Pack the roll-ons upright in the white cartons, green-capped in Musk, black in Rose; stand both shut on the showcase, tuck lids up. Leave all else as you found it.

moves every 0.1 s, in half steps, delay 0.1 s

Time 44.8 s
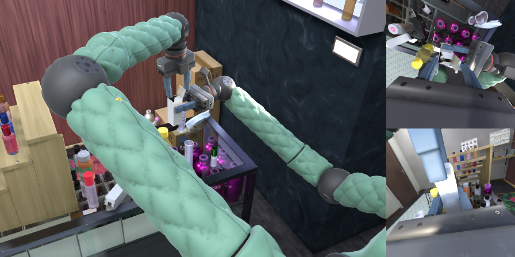C536 R487675519420499440440500580034e624725483 L492663523511599508579486560038e448592395

L502496498524502468500e452558473
L504496499520500471496
L504494499514500482500
L504498499507500491500
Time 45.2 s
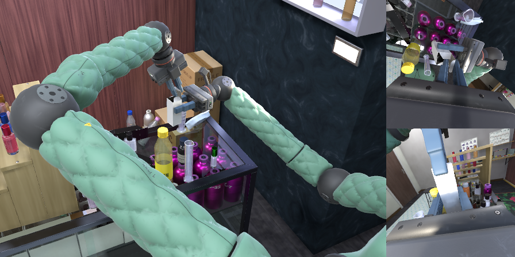C536 R487675519420500440440500580034e624725483 L492663523531592523573461556013e439600388

L504500497510500488500
L499504496515500480500
L497506494520500473500
L495504497520500473500e467568481
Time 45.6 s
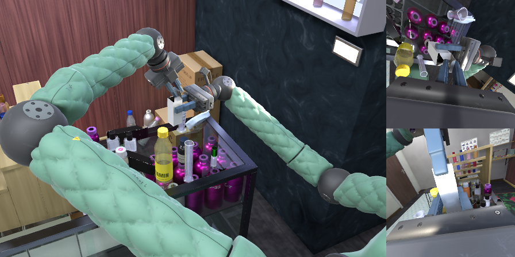C536 R487675519420500440440500580034e624725483 L492664522541586530568449552013e433609382

L495502493520500473500
L493494491519500475500
L490494487512500484500
R504496499 L490494489504500497504
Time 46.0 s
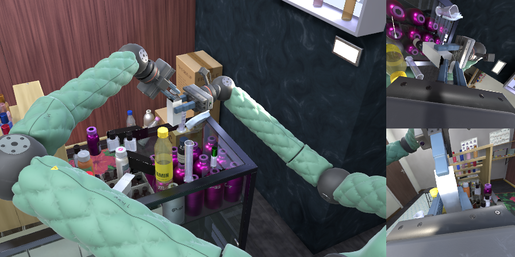C536 R487675519420500440440500580034e624725482 L490664521556572541557430544013e426619374

L492496489488500516500
L490498489475500534500e539436547
L493496491464502548500e560412568
L497496492461502552500e572414581
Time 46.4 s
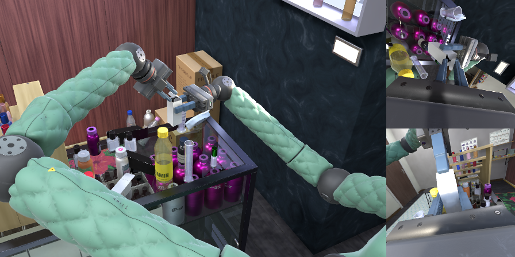C536 R487675519420500440440500580034e624725483 L487665519545583533566444550017e432607379

L497496496464500548500e572432581
L497498496470500543500
L497498496473500538500
L501496496477500534496e564466566
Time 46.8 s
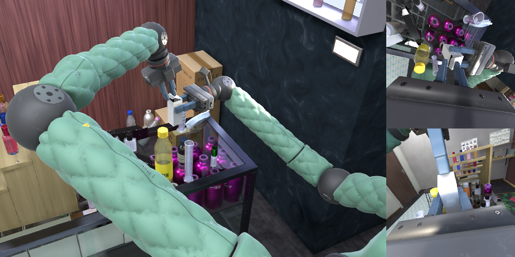C536 R487675519420500440440500580034e624725482 L486665518516598511579481559017e445593391

L504498497485500522500
L506496499
hold
hold
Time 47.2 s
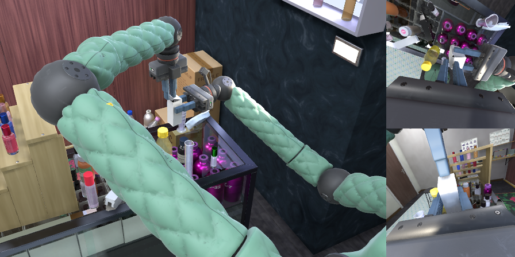C536 R487675519420500440440500580034e624725482 L486665518503600502580497560013e450589395

hold
hold
hold
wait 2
L507498503
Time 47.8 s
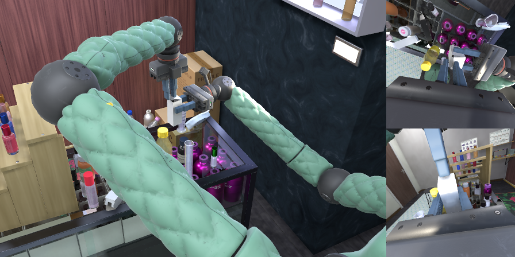C536 R487675519420500440440500580034e624725483 L486665518503600502580497560013e450589396

L511498508503498495500
L513498508508498489500
L509498505514500482500
L506500501512500484500
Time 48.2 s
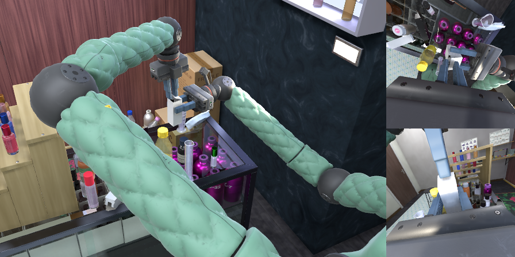C536 R487675519420499440440500580034e624725483 L488665520510599507579487560013e447592394

L504502497507500491500
L506502499503500495500
L506502499
L506504499493500509500e525498533
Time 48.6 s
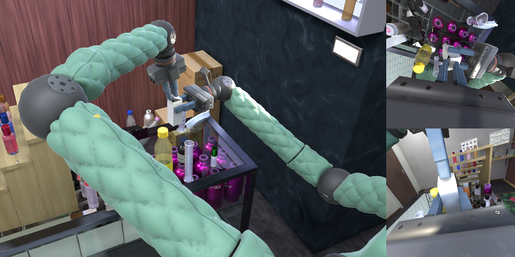C536 R487675519420499440440500580034e624725482 L488666520515598511578482560014e445595392

L504504499487500520500
L506502499485500522500
L504502497486500518500
L499500496
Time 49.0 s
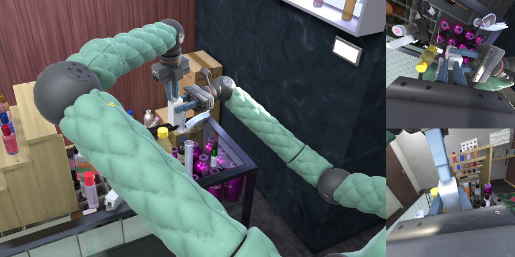C536 R487675519420499440440500580034e624725482 L488667520501600501580498560013e452590398

L495498495
L495500493
hold
L502500498
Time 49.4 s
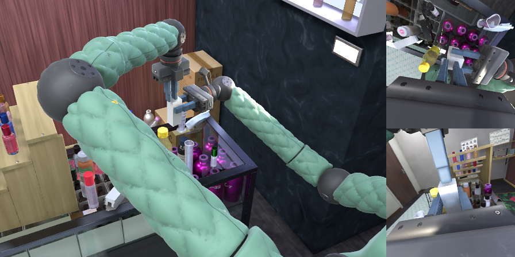C536 R487675519420500440440500580034e624725483 L487667519500600500580499560013e452590398

hold
L506490499
L508482503
L513482506
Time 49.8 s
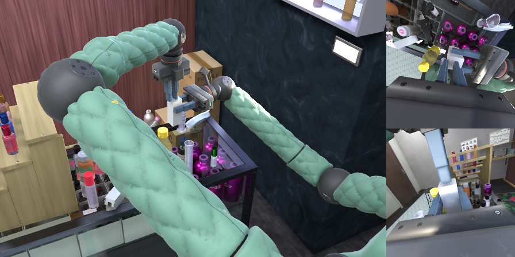C536 R487675519420500440440500580034e624725483 L488666520501600500580499560013e452589398

L515490508498500500540
L513494506498500500540
L507496503500500500540
L502496500502500502531
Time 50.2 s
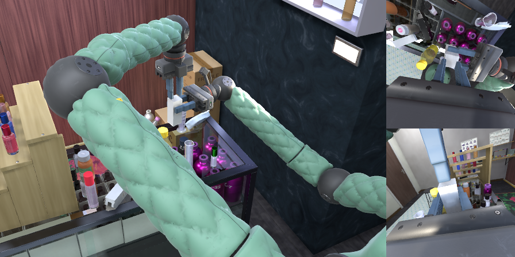C536 R487675519420499440440500580034e624725483 L490665521500600499580500560044e454589400

Le508508517
L502496498500500500500
L502496498
hold
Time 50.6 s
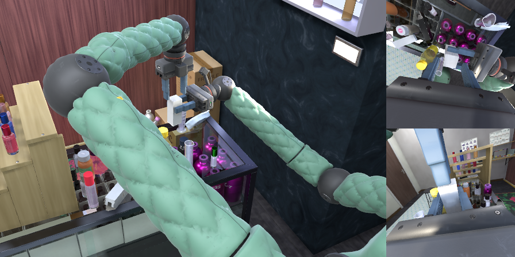C536 R487675519420500440440500580034e624725482 L490665521500600500580500560054e454589400

hold
hold
L502512498
L504526497
L502534498
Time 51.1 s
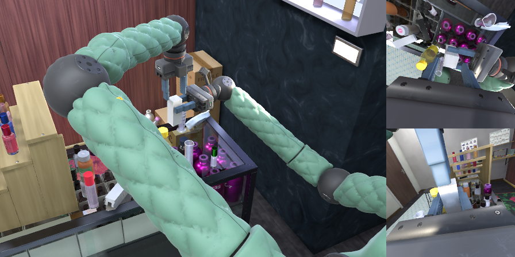C536 R487675519420500440440500580034e624725482 L490667521500600500580500560054e453590401

L502528500e505524521
L502518498
L504508497
hold
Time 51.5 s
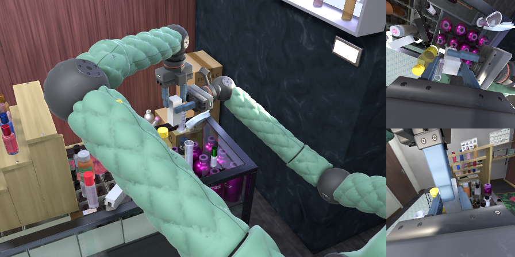C536 R487675519420500440440500580034e624725482 L489673521500600500580500560054e453592401

hold
L504496499500500500476
hold
L502498498
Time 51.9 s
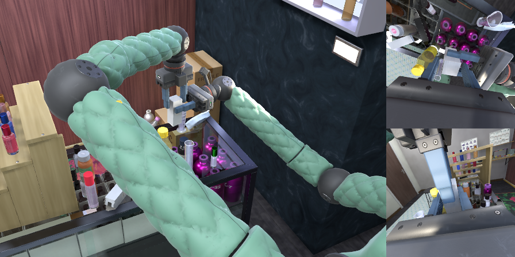C536 R487675519420500440440500580034e624725482 L490673521500600500580500560044e453592401

hold
hold
hold
L504496499500500500495
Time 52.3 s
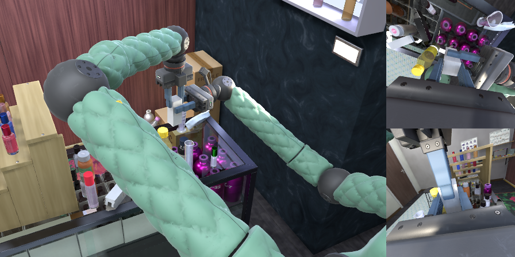C536 R487675519420500440440500580034e624725483 L489673521500600499580500560035e453592401

hold
hold
L502498498
hold
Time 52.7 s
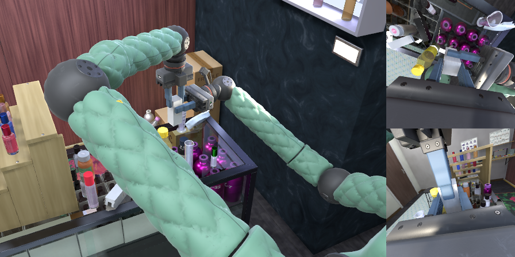C536 R487675519420500440440500580034e624725483 L490673521500600499580500560035e453592401

hold
hold
R502496498500500500522
hold
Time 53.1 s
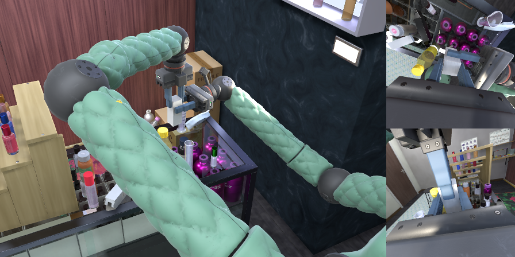C536 R487675519420500440440500580034e624725483 L489673521500600499580500560035e453592401

hold
hold
hold
hold
R508496503
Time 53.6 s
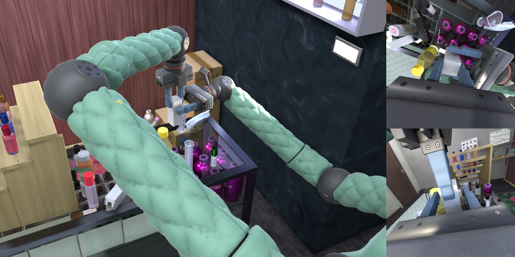C536 R487675519420500440440500580056e624725483 L490673521500600499580500560034e453592401

R518496510
R531496522
R549498533
R567498547 L498494502500500502500
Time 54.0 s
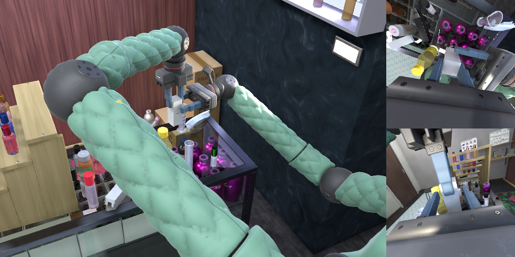C536 R493675523420500440440500580056e628724484 L490673521500600499580500560034e453592401

R583498559e539488519 L494488511499500504500
R583496559e539484521 L486492518495500507500
R577496556e533484518 L479504523493500509500
R556498540e518486512 L481526521495500509500
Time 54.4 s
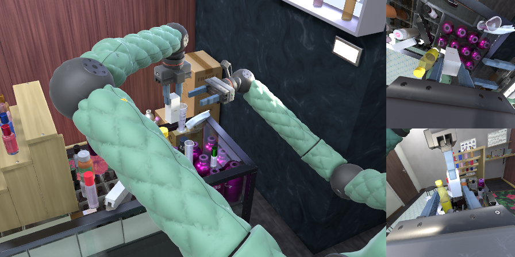C536 R509675535420500440440500580056e637723487 L486673524496600496580505560034e456592405

R538498527e509490509 L482552517497500507500
R520496513e499492506 L487574510
Re492494503 L494590503498500502500
L498598498
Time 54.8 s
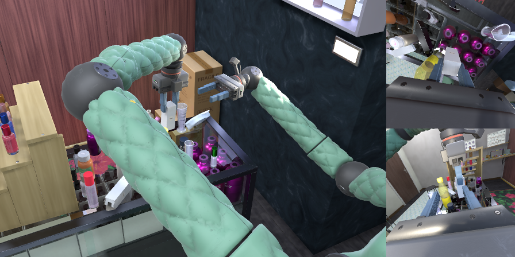C536 R514675540420500440440500580056e640722488 L484688527493600494579509560034e457599410

R501496496 L501598496e505562536
L499588496e504558530
L502568498e506552527
L502550498e508546525
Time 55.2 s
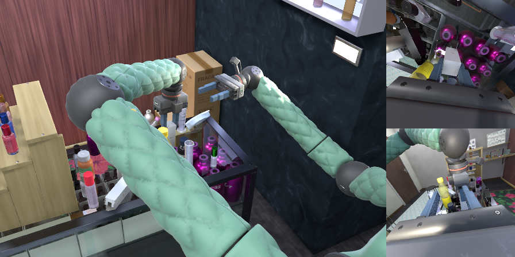C536 R514675539420500440440500580056e641722488 L484707527493600494579509560034e457608414

L502528498
L502512498
L502508498
L499508496502500498500
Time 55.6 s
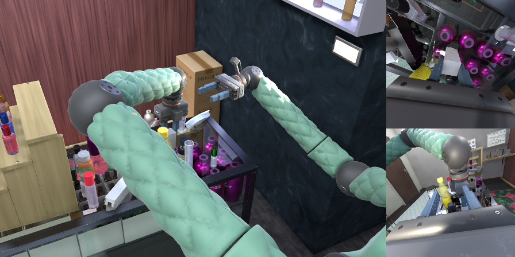C536 R514675539420500440440500580056e641722488 L484712527493600494579509560034e457610415

L497506496
L497506496503500495500
L497508496
L499508496504500497510
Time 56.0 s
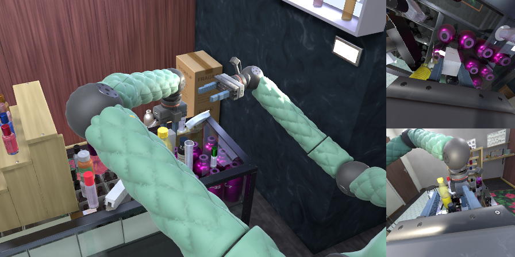C536 R514675539420500440440500580056e640722488 L483712527495600496580506560034e455611414

L499506496502500498500
L500504498500500498520
L500494498
hold
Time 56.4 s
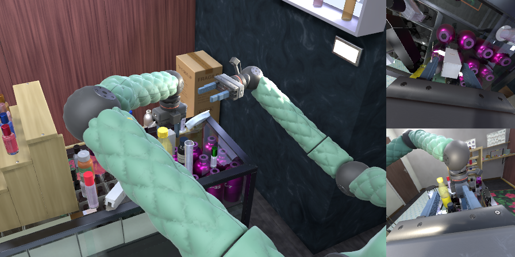C536 R514675540420500440440500580056e640722488 L483713527496600496580506560057e455612414

L501492496
hold
hold
hold
hold
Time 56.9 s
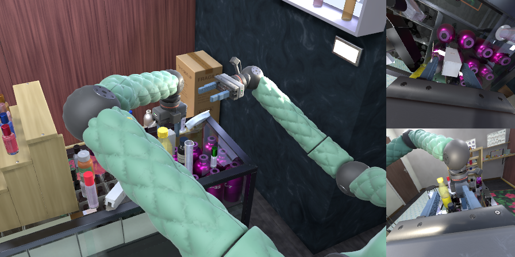C536 R514675539420500440440500580056e640722488 L483713527496600496580505560057e454612413

L500496498
R497496496 L499496496
hold
hold
hold
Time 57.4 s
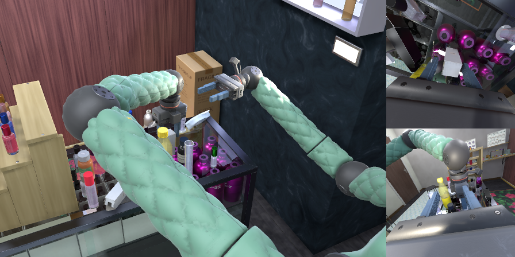C536 R514675539420500440440500580056e640722488 L483713527496600496580505560057e454612413

L500476498502500500500
L500454498506502497500e500496498
L497448496507500495500e495496495
L497460494505500493460e495504497
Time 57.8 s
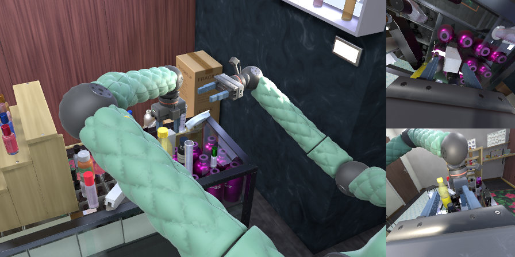C536 R514675539420500440440500580056e640722488 L483706527498600499580502560057e453608410

L497476494503500495460e499512504
L499488496502500500460
L500498498500500500476
L500504498
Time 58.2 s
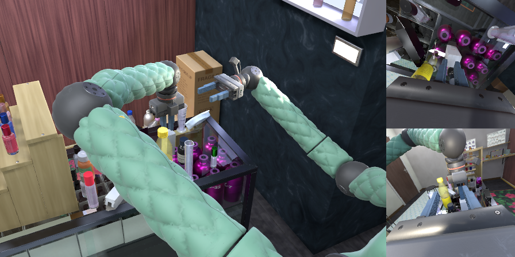C536 R514675539420500440440500580056e640722488 L482703526500600501580500560013e452607408

L499510496
L499512496
L497512496
L497508496
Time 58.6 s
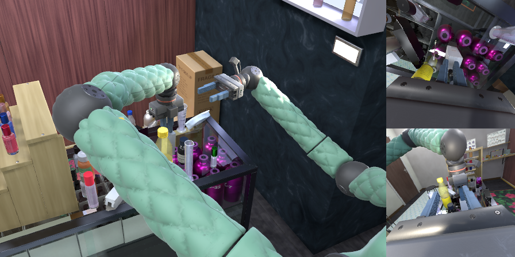C536 R514675539420500440440500580056e640722488 L482706526500600500580500560013e451609409

L499506496
hold
L504500499
L504492501
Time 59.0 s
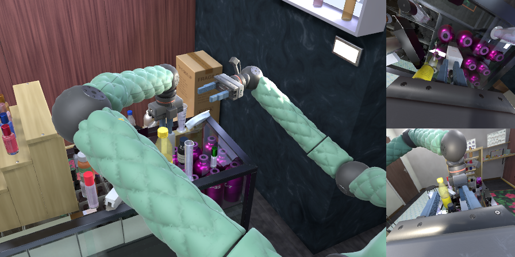C536 R514675539420500440440500580056e640722488 L482706526500600500580500560013e451609409

L504478501
R502496498 L504462499500500500540
L503436495500502500540e511484505
L499416490500504500540e510474501
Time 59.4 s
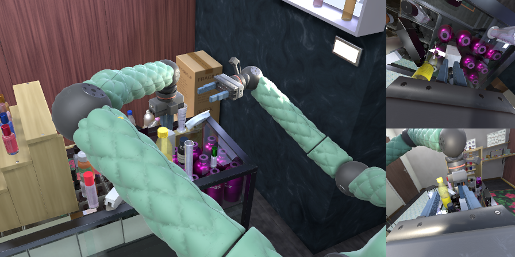C536 R514675539420500440440500580056e640722488 L482699526500600500580500560018e451606407

L489416477500512500538
L476430461500522500500
L457452438500534500500
L446470421500544500500e453502438
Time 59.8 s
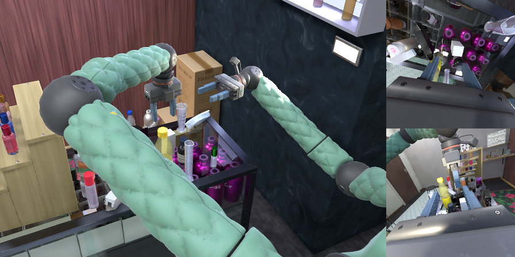C536 R514675539420500440440500580056e640722488 L478685519500600500588500547056e446600398

L436482406500552500500e445510425
L433486398500558500500e442516417
L433492397498560500500e441526413
L435490400498558500500e450524416
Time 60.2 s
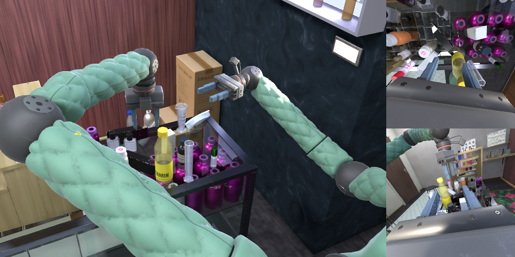C536 R514675539420500440440500580056e640722488 L464683498500600501600500508056e433600377

L438496404498556500500e454528418
L438502406500554500500e458530419
L450518422500546500500
L465536442498532500500
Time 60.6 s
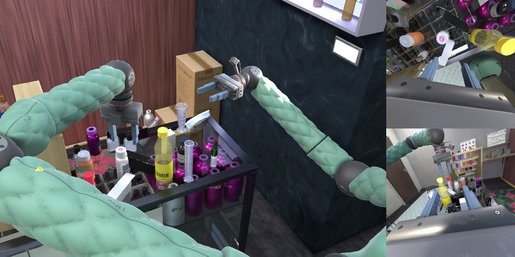C536 R514675539420500440440500580056e640722488 L451684480500600501596500471056e424605357

L481562466498520500500
L492580483498510502500e492540513
L497582494500504502500e497534525
L502568498e500530526
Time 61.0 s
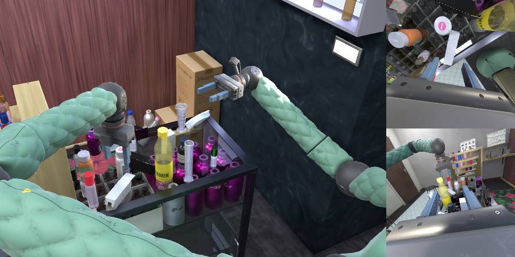C536 R514675539420500440440500580056e640722488 L448699475499600500592501461056e421612354

L504550497e499528524
L502528498e501520524
L502512498
hold
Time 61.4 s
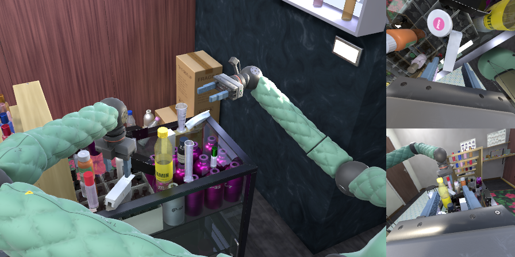C536 R514675539420500440440500580056e640722488 L448708475499600500592501461056e421615356

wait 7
L504496499
hold
hold
hold
L504506499
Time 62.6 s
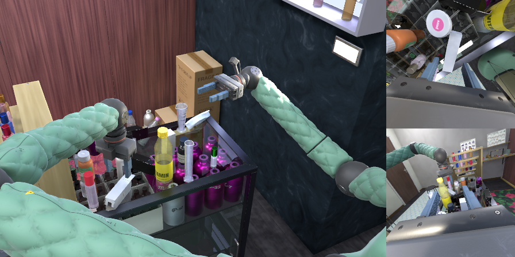C536 R514675539420500440440500580056e640722488 L448708475499600501592501461056e421615356

L504518499
L504534499498500498500
L504548497
L504560497e503532532
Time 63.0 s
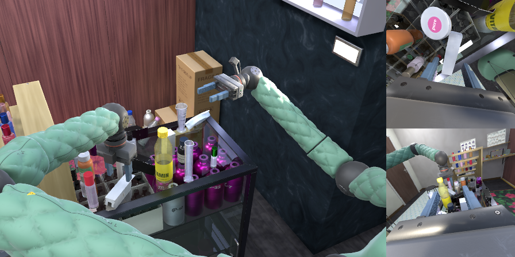C536 R514675539420500440440500580056e640722488 L448715475500600500592499461056e420618358

L502564498500498500500e505528534
L504554499
L504542499
L502522500
